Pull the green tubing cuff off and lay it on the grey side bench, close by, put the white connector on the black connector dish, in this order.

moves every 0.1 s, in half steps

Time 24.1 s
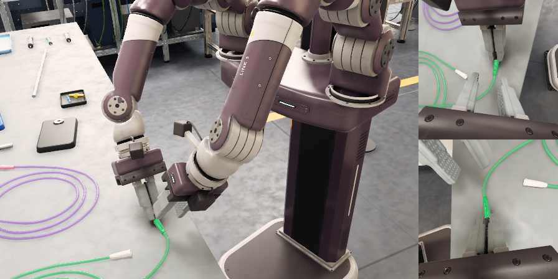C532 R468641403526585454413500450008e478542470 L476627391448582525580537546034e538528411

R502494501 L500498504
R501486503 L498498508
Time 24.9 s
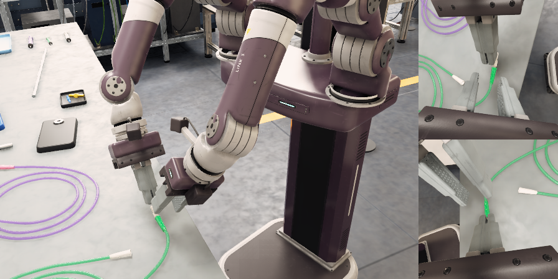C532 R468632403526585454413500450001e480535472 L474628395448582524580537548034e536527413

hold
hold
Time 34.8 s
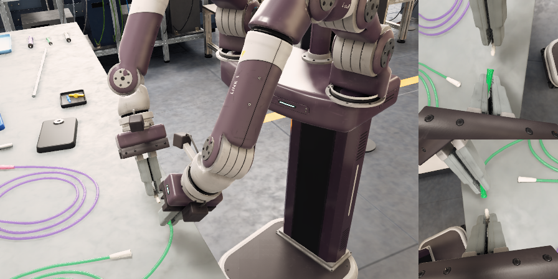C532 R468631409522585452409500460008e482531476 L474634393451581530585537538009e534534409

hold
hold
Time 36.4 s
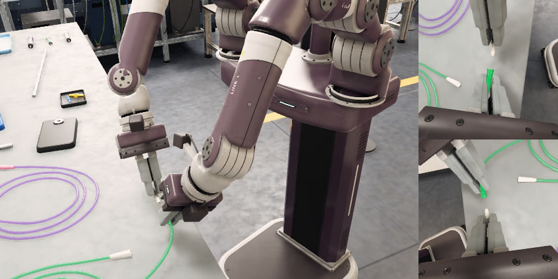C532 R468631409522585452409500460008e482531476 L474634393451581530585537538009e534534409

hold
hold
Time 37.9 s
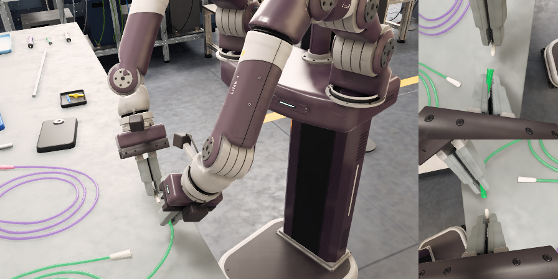C532 R468631409522585452409500460008e482531476 L474634393451581530585537538009e534534409

hold
hold
hold
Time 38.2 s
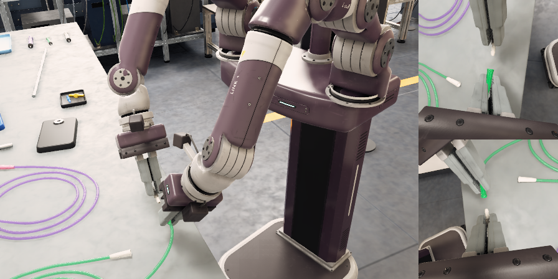C532 R468631409522585452409500460008e482531476 L474634393451581530585537538009e534534409

hold
hold
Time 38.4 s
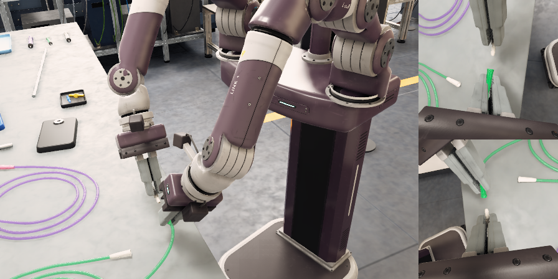C532 R468631409522585452409500460008e482531476 L474634393451581530585537538009e534534409

hold
hold
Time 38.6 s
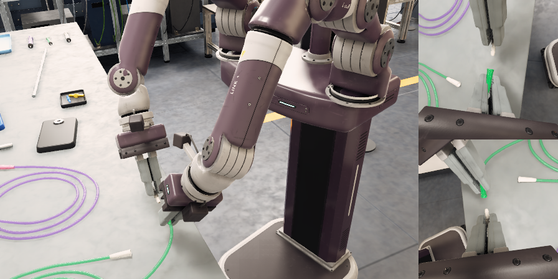C532 R468631409522585452409500460008e482531476 L474634393451581530585537538009e534534409

hold
hold
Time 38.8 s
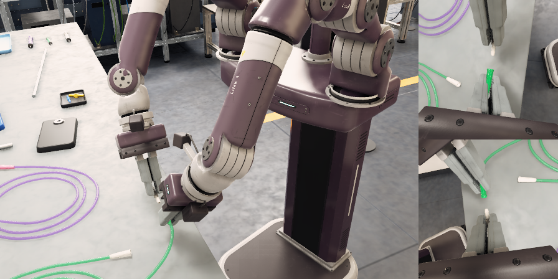C532 R468631409522585452409500460008e482531476 L474634393451581530585537538009e534534409

hold
hold
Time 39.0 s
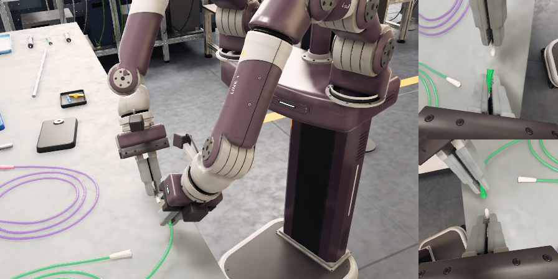C532 R468631409522585452409500460008e482531476 L474634393451582530585537538009e534534409

hold
hold
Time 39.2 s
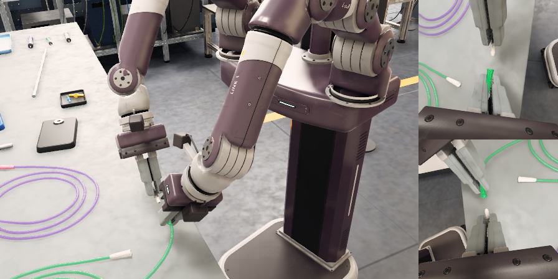C532 R468631409522585452409500460008e482531476 L474634393451581530585537538009e534534409

hold
hold
R496492507498502499500 L499508502497498487500
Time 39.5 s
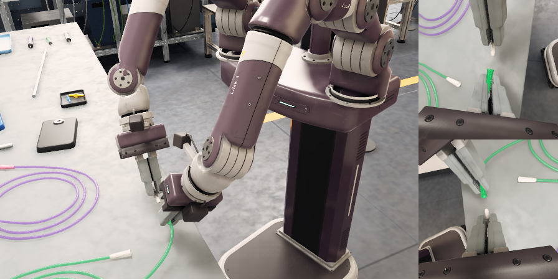C532 R468630409522585452408500460008e482531476 L474634393451582530585537538009e534534409

R492486516498504499500 L499518502496498473500
R482478536498510499500 L499526502493498465500
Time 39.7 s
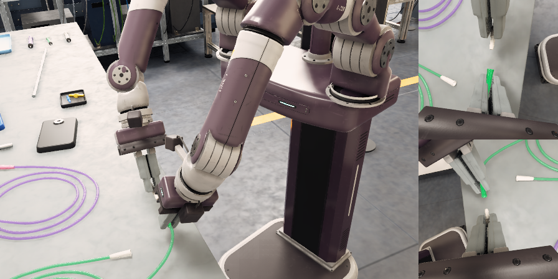C532 R467629411521584450408500462008e481529477 L474636393461587529588527538009e532535409

R471476553500516500500 L499526502492498467500
R458476575500520500500 L499526502494498468500
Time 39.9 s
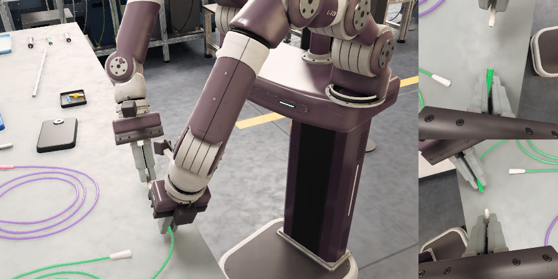C532 R464626416517584449405500468008e481526481 L474639393471592526591518538009e529537410

R447476592498524499500 L499522502494498468500
R440480602498528499500 L500516500493498470500
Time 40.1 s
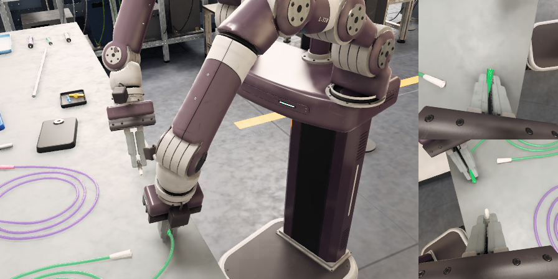C532 R458624426513583446403500477008e480522487 L474642393482595524592507539009e525540411

R442484603500528500500 L500508500494498477515
R441488605500526500500 L502502501496498487500
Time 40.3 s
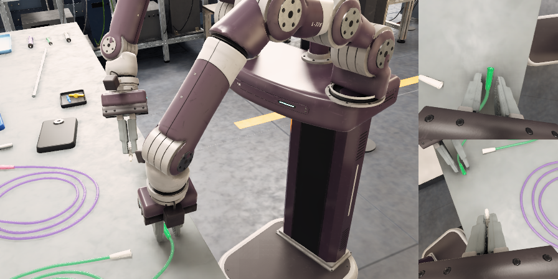C532 R451622437507583445401500487008e478519494 L474643393489597522592501539024e523542412

R442490603502526501500 L501496503498500495506
R440492602502528501500 L501486503502496501500
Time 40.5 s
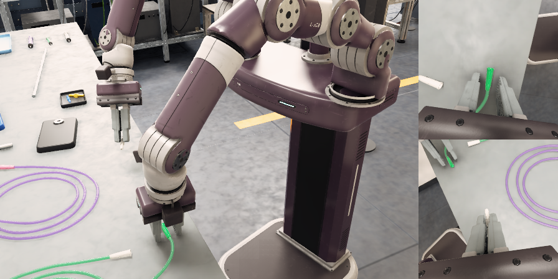C532 R445621447502583444400500496008e477517501 L473642393491597522592500539030e522542413

R441494605502528501500 L505470503504490504500
R440494606501528498500 L518444505508482506500
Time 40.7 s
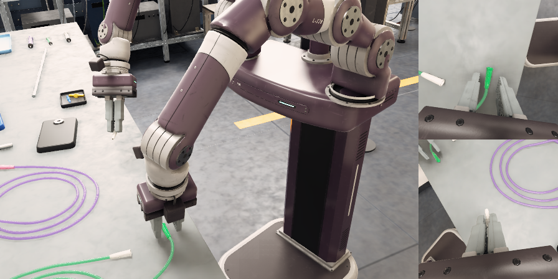C532 R439621458497583444400500506008e476516507 L474639393488597523590501544030e523540413

R440494606503530499500 L530420506512474508500
R441498605502528501500 L547418508512470511500
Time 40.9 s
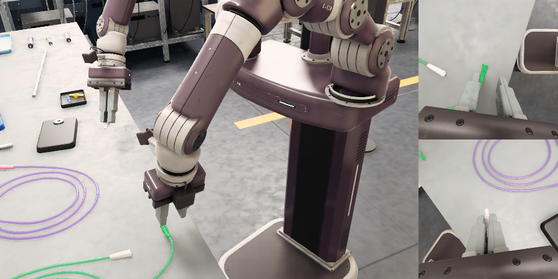C532 R432620468491583445401501516008e474515512 L477630394482595525585502553030e528533414

R440500606502528501500 L563424509514470512500
R440500606503528499500 L573436510515470510500
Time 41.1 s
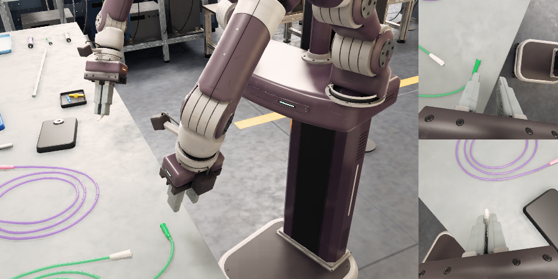C532 R426620479486583446403501526008e472515518 L484623395475593527579503562030e535525415

R438500605504530500500 L579442508515470510500
R440502606504530500500 L584452511515470510500
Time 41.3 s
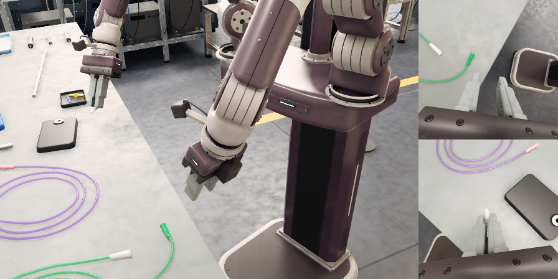C532 R420621490481584448407501535008e471516523 L492617395468590529571503570030e542519416

R441504605504528500500 L582458510513472509500
R440506606503528499500 L565470508510478507500
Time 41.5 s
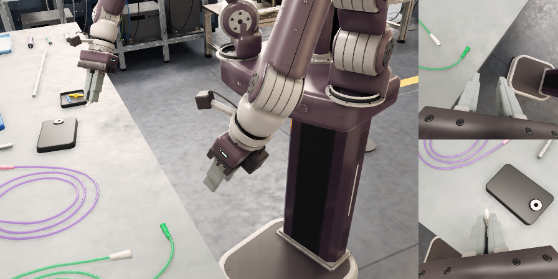C532 R414621500477584451410501544008e469517528 L500613396462588529564502577030e550514418

R440508606503528499500 L542482505507486504500
R439510608504530500500 L521492504
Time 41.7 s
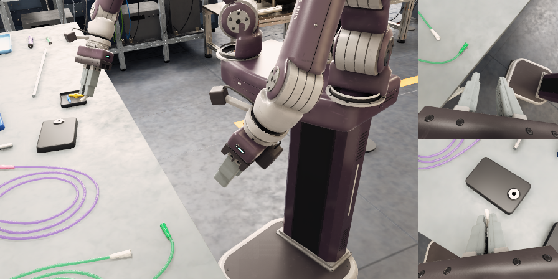C532 R407622511473585454415501553008e466518533 L504612397460587529560501580030e554512419

R440514606504530500500
R441518605505528498500
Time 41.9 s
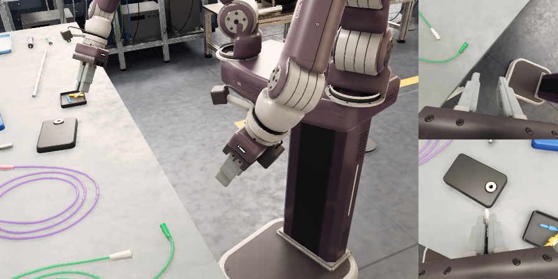C532 R402623519469585457420501560008e463521538 L504612397460587529560501580030e554511419

R443520604505528498500 L502500501500500500500
R447528596505526498500
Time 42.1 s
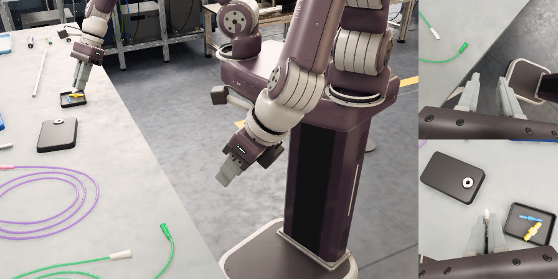C532 R395626532466586463427501569008e460524542 L504612397460587529560501580030e554511419

R456534583504524497500
R470534554503518499500
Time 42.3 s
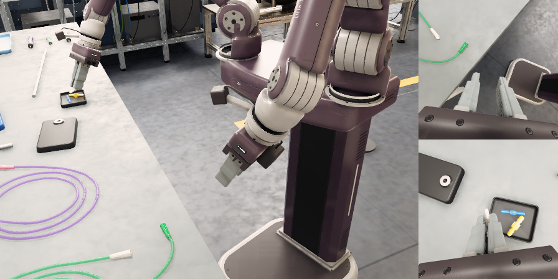C532 R391629538465587465431501573008e457529546 L504612397460587529560501580030e554511419

R486528529502512501500
R496514512502506501500
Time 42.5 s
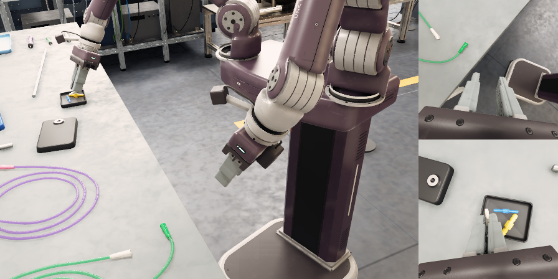C532 R389633542463587468435501576008e456531548 L504612397460587529560501580030e554512419

R501504503
L504498500
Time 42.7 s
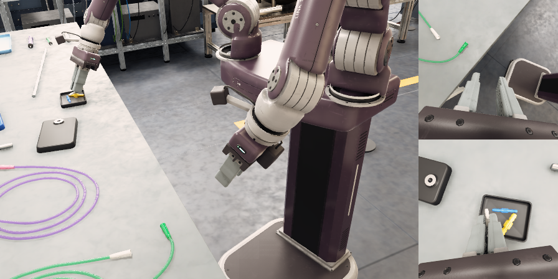C532 R389633542463587468436501576008e455532548 L504612397460587529560501580030e554512419

hold
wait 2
L504500497
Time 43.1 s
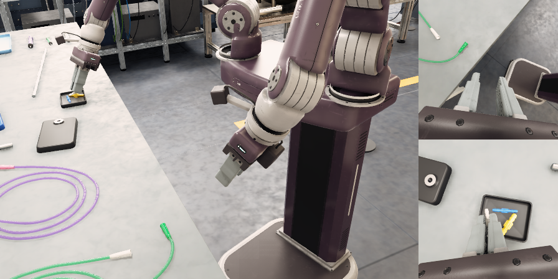C532 R389633542463587468436501576008e455532548 L504612397460587529560501580030e554511419

R504496497
hold
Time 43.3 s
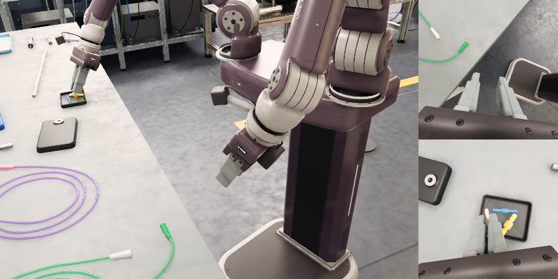C532 R389633542463587468436501576008e455532548 L504612397460587530560501580030e554512419

hold
R504498500
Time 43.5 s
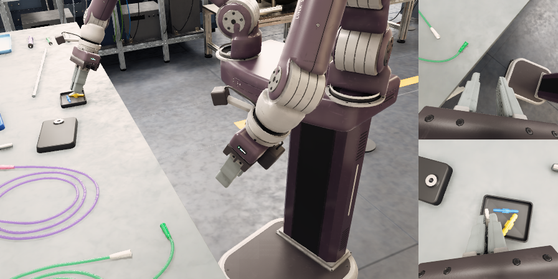C532 R389633542463587468436501576008e455532548 L504612397460587529560501580030e554512419

hold
R498504499500496500500
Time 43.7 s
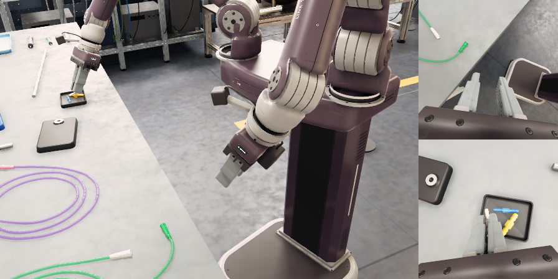C532 R389633542463587468435501576008e455532548 L504612397460587529560501580030e554512419

R488514496502488501500
R487522495502486501500
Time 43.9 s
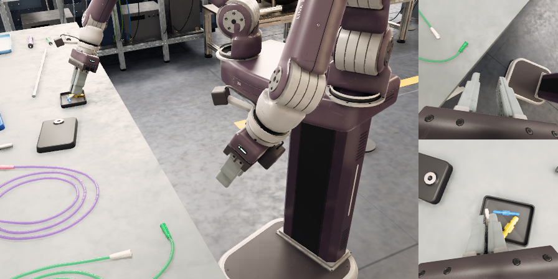C532 R388635541465588467431500573008e454534548 L504612397460587529560501580030e554512419

R492524498
R500520500
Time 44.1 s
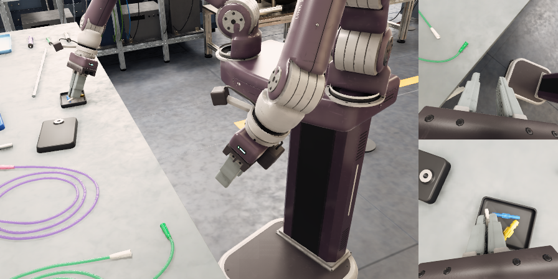C532 R387638541466588466430500572008e452537548 L504612397460587529560501580030e554512419

R503512499499498502500
R503504499500498500515
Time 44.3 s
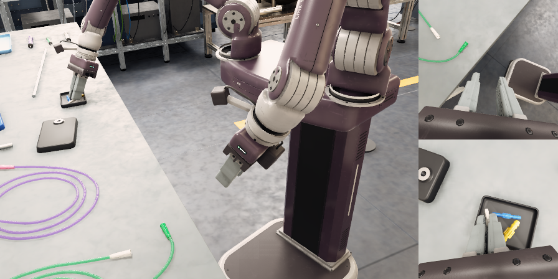C532 R387640541465587466429500571010e452538548 L504612397460587529560501580030e554512419

R503500499500500500506
hold
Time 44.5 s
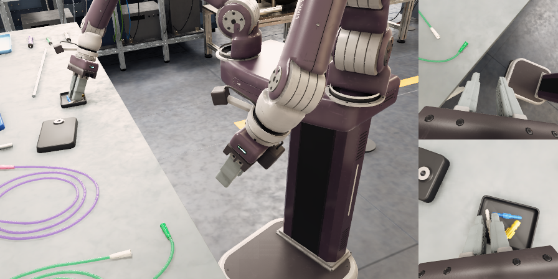C532 R387640541466587466430500571014e452538548 L504612397460587529560501580030e554512419

hold
R502490501
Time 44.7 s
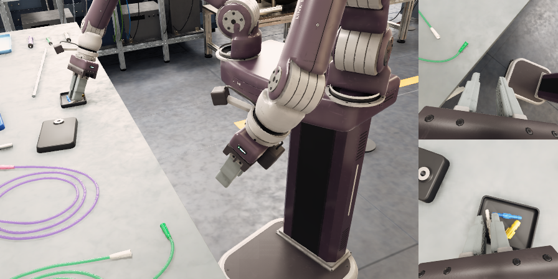C532 R387640541466587466430500571014e452538548 L504612397460587529560501580030e554512419

R502478501
R505458503500500500536
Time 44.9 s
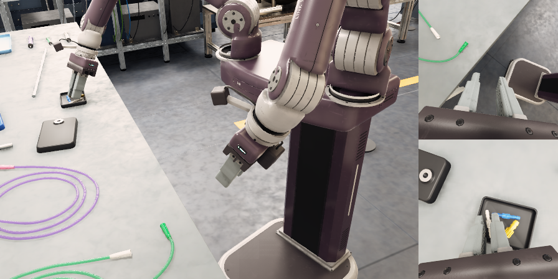C532 R387637541466587466430500571014e452537548 L504612397460587529560501580030e554512419

R510438503
R520426510
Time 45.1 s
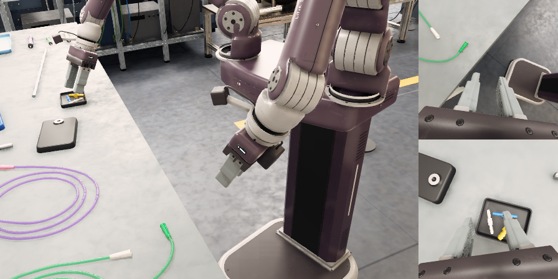C532 R388632541465587466430500571050e455533548 L504612397460587529560501580030e554512419

R531422518503500499500
R544422524
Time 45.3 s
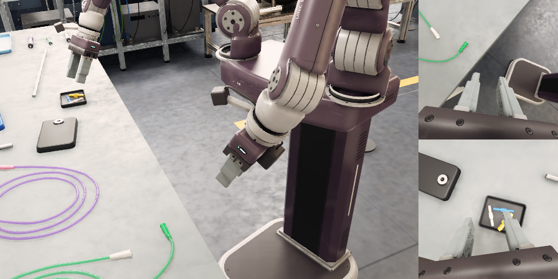C532 R390624543465588467430499571050e459527548 L504612397460587529560501580030e554512419

R552430531
R550446530
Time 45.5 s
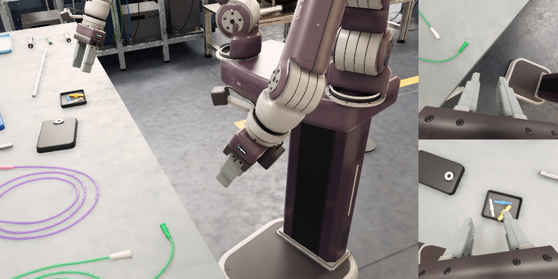C532 R395617546465588467430499571050e464521548 L504612397460587530560501580030e554512419

R538464522
R523480512
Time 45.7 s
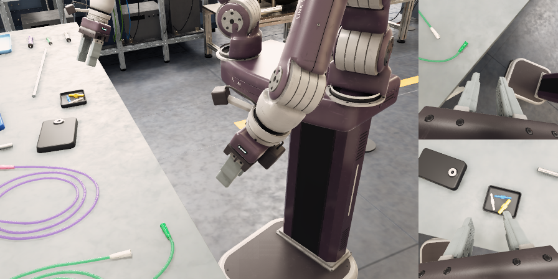C532 R400613549465588467430499571050e468518549 L504612397460587529560501580030e554512419

R511492505501500498500
hold
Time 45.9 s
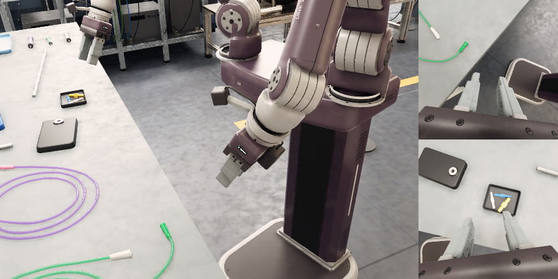C532 R401612549466588467430499571050e469517549 L504612397460587530560501580030e554512419

hold
hold
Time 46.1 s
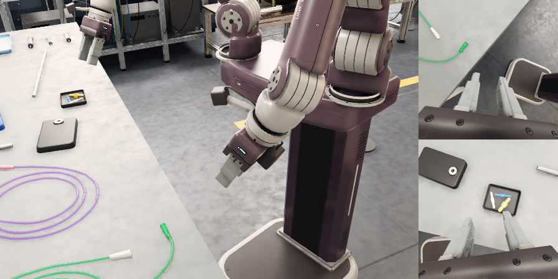C532 R401612549466588467430499571050e469517549 L504612397460587529560501580030e554512419

hold
hold
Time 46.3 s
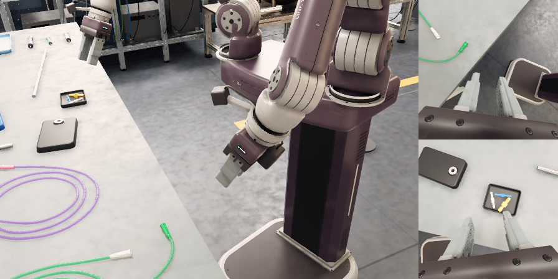C532 R401612549466588467430499571050e469517549 L504612397460587529560501580030e554512419

hold
hold
